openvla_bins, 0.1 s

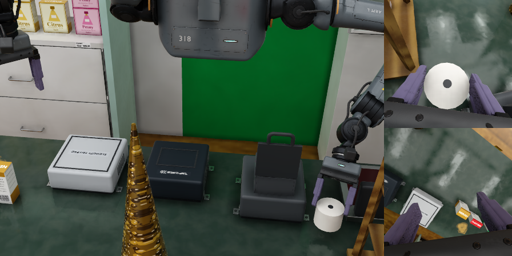R -385 -83 1040, 4 86 51, -81 32 -49, 94. L 361 204 1239, -32 93 -17, -89 -24 38, 71. Camera 960, 0 -84 -55

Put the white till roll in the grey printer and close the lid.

128 128 128 128 128 128 255 130 120 128 128 140 136 166
